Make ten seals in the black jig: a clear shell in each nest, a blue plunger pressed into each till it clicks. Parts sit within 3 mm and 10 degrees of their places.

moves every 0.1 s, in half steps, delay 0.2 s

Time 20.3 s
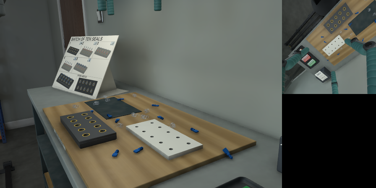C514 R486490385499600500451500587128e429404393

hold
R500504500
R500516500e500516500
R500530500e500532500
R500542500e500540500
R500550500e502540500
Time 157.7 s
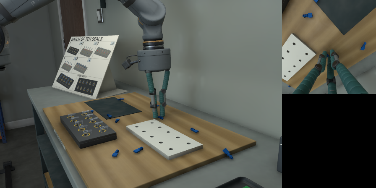C514 R504562431502600494453507588014e456457416

R498466500498496502490
R494466498494478500500
R484472499488458499500
R470480496478434499500
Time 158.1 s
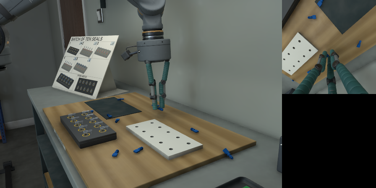C514 R504555431503600493447508584013e453454416

R460488496468414500504
R448494495456408503500
R438494494446410505500
R436492494440414509500
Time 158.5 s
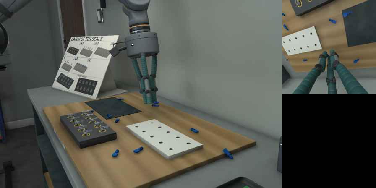C514 R496552429513596475410522537013e444447422

R436492494435418516500e458506573
R435494492431422522500
R435496492430426528500
R434496494424432535500
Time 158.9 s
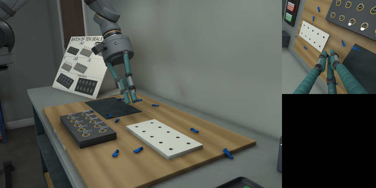C514 R482550427529580447407512466013e434447437

R433496492420438539500
R433496492420446545500
R433496490419452549500
R437496490417460553500
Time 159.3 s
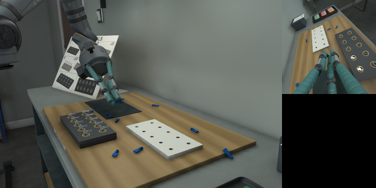C514 R468549426542552426438457435013e427456460

R441496489419466555500
R451496491425474560500
R464498494435482560500
R476502495457490545500
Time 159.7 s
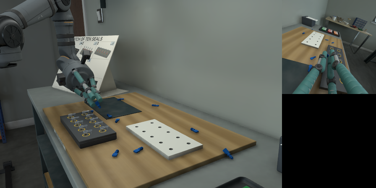C514 R455547423549521415482407467013e418473481

R486506497474494530500
R494508498489498515500
R500510500
hold
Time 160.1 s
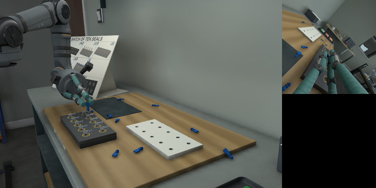C514 R452548423549512414507401490013e416480487

R500502500500500500500
hold
hold
hold
hold
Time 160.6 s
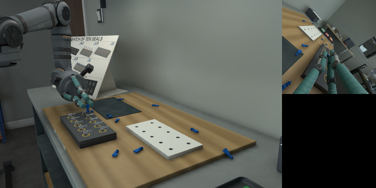C514 R452549423549512414507401490013e416481487

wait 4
R500504500
R498510500
R498512500
R500512500500500500490
R500510500
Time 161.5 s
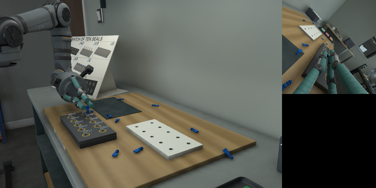C514 R451551423549512414507401490013e416483488

R500510500
R500512502
R500512502
R500512500
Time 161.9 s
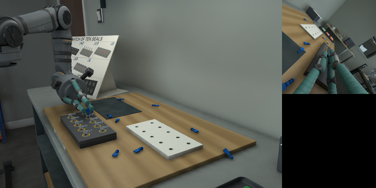C514 R451553423549512414507401490013e416485489

R500512500
R502514500
R504518502
R504518502
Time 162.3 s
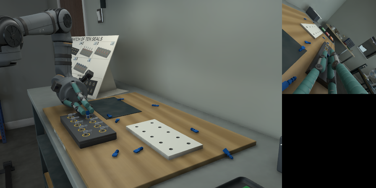C514 R451554423549510414505400492013e416488489

R504516502504500506510
R504508500
R502500498
R500498498
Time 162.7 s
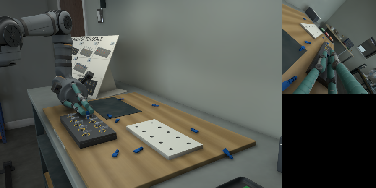C514 R451555423549510414506401492017e416488489

R500498498
R500498500502500500490
R500500500
hold
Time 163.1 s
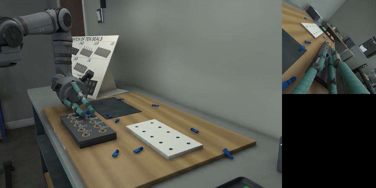C514 R451554423549512414507401490022e416486489

hold
hold
R500500500500500500504
hold
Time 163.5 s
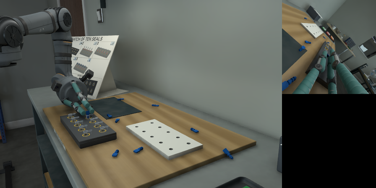C514 R451554423549512414507401490014e416486489

hold
hold
R500492500
R500478500
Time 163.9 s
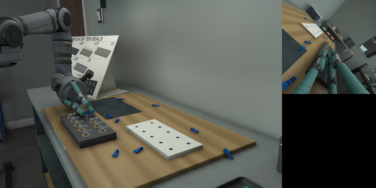C514 R451554423549512414507401490018e416486489

R500468500
R500468498
R506470492510502495526
R513474483523504487500
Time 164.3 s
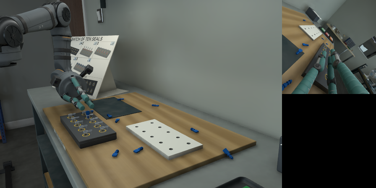C514 R451549423549513414507401489018e416480487

R522482467537506484500e518420427
R531494454551510485500e528402396
R539500444559512489500e537392376
R541502442560514493500e536398356
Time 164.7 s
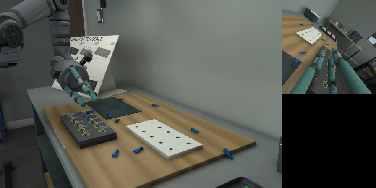C514 R456545416547532418496407462039e420462472

R541502444558518495500e526412332
R541504442556520497500e513426315
R543504439556522499500e505444313
R542504437556524501500
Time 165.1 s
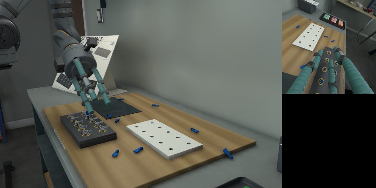C514 R465546404539564434486433427044e426442436

R540504438554526503500
R541504440552528505500
R541504440552530507500
R542504437553530509500
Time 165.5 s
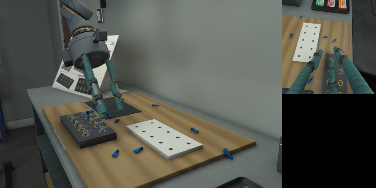C514 R473547390526587459470467411044e426434403

R542504437549532511500
R542506437547536513500
R537514450543536514500
R526526464533534510500
